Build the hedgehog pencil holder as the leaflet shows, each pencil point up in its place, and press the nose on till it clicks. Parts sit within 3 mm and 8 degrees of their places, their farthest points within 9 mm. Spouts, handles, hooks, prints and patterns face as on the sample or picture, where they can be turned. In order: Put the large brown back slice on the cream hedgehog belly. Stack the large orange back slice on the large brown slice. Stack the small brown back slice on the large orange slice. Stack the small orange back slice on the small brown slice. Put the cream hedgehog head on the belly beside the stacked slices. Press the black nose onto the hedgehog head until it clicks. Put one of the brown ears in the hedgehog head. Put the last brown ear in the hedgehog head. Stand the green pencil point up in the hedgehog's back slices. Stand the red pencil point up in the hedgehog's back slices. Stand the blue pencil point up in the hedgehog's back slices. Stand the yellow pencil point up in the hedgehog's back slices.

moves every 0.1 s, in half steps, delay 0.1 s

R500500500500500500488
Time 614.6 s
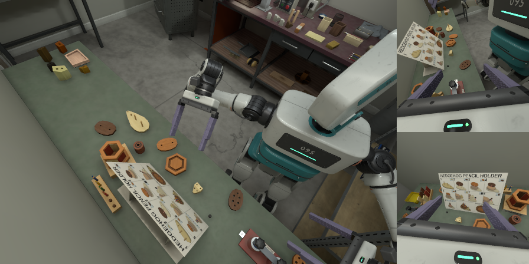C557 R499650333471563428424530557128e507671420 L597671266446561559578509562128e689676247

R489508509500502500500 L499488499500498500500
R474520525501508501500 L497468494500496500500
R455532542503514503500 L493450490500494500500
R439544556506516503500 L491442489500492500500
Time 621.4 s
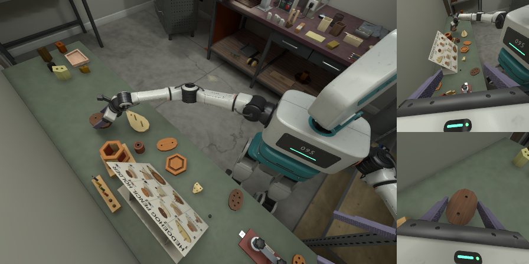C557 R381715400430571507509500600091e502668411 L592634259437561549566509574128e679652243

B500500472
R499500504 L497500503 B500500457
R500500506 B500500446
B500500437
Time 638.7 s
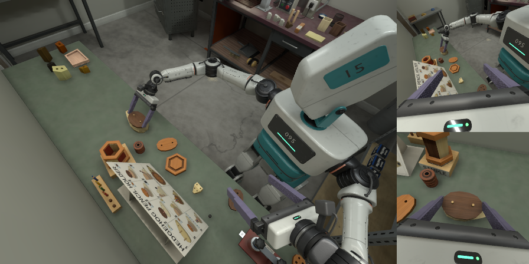C557 R428722407455577454429501570120e530665457 L547634291469561573594510532128e614652235

R500536500
R500530500
hold
hold
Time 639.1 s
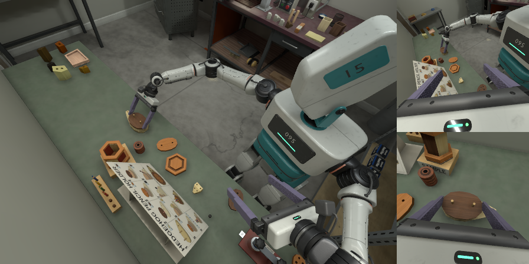C557 R428725407455577454429501570120e530666456 L547634291469561573594510532128e614652235

hold
R500528500
R500536500
R500534500
hold
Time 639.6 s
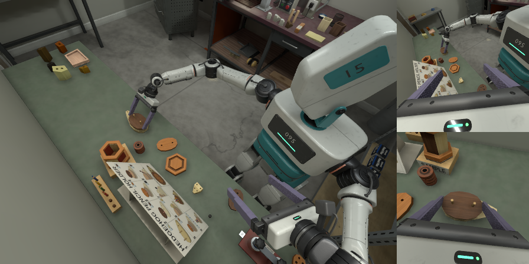C557 R428727407455577454429501570120e530666456 L547634291469560573594510532128e614652235

hold
hold
R500528500
R500536500
R500534500
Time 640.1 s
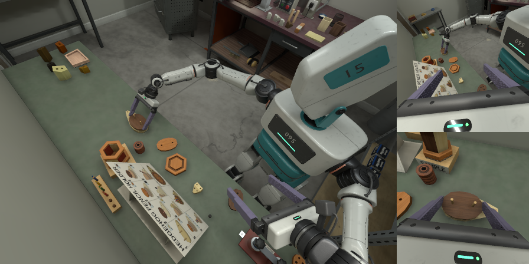C557 R428728407455577454429501570120e530667456 L547634291469560573594510532128e614652235

hold
hold
R500526500
R500530500
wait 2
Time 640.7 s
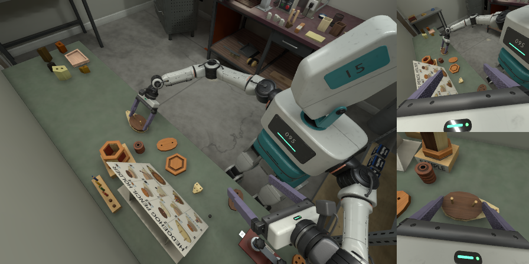C557 R428729407455576454429500570120e530667456 L547634291469560573594510532128e614652235

R500522500
R500514500
R500508500
R500502500504500498510
R500500500504500498505
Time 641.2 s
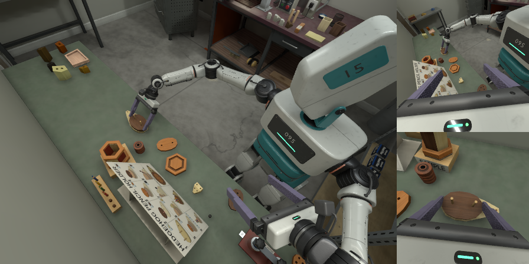C557 R428729407455577454429500570120e530667456 L547634291469561573594509532128e614652235

hold
hold
hold
hold
hold
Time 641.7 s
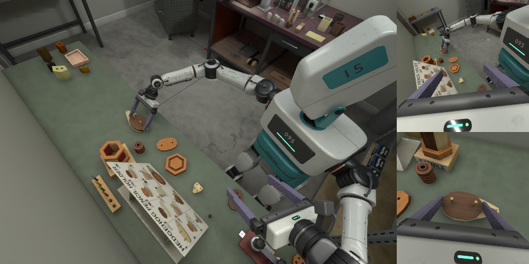C557 R428729407455577455429500570120e530667456 L546634291469561573594509532128e614652235

hold
hold
hold
R500478500
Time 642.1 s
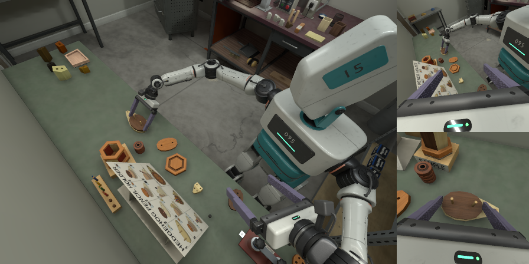C557 R428729407455578456429499570125e530667456 L546634291469561573594509532128e614652235

R500454500500498500500
R506434497500492500500
R514426491500484500503
R521426484500474500500
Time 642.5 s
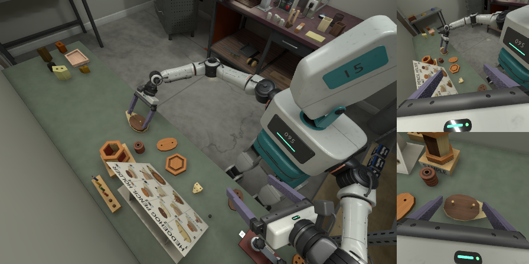C557 R429721406457578454427499568125e530664457 L546634291469561573594509532128e614652235

R529434475499466499500
R537454469499464499500
R543474466500464500500
R547494465499464501500
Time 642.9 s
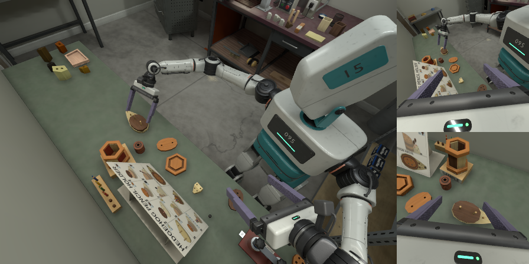C557 R435707402468578446413500550128e529662456 L546634291469561573594509532128e614652235

R553510462499464499500
R557522460499464499500
R560528457499464499500
R562534457500464500500
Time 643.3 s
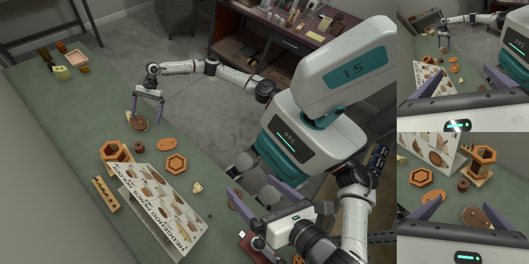C557 R446708393484577438403500525128e529663455 L546634291469561573594509532128e614652235

R561538456500462500500
R562540457499462499500
R561540459499464499500
R561538459499466499500
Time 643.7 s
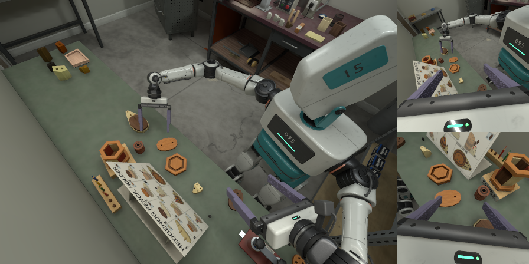C557 R459716384502577436400500497128e528666454 L546634291469561573594509532128e614652235

R558536462499466499500
R544530470500472500500
R531520479500482500500
R517510491500492500500
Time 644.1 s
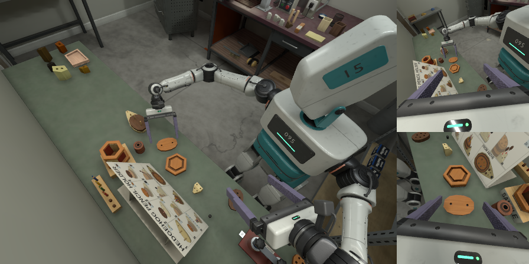C557 R471723376517576438404500473128e527669451 L546634291469561573594509532128e614652235

R506504497
hold
hold
hold
R500514500
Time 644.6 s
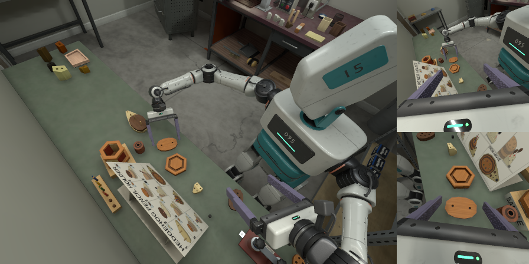C557 R473725374520576439405500469128e527670450 L546634291469561573594509532128e614652235

R503528500
R503534500501500499500
R500530500e497502494
R499526501
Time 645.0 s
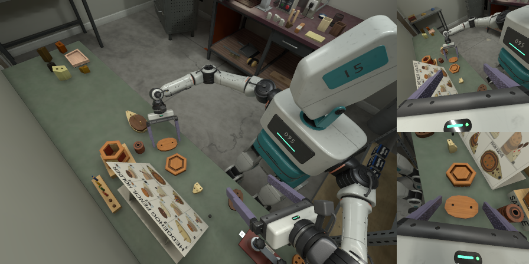C557 R474729374520577439405500469128e527671450 L546634291469561573594509532128e614652235

R499518501
hold
R500502500
R500500500500500500460
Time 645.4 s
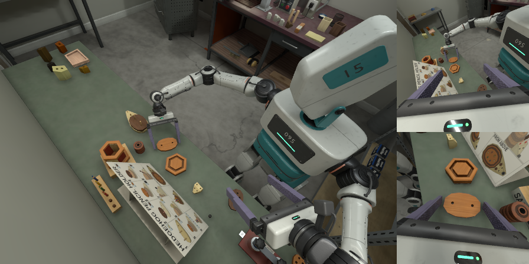C557 R473734374520577439405500469128e526672449 L546634291469561573594509532128e614652235

R500500500500500500460
R500500500500500500460
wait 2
R500500500500500500460
R500500500500500500490
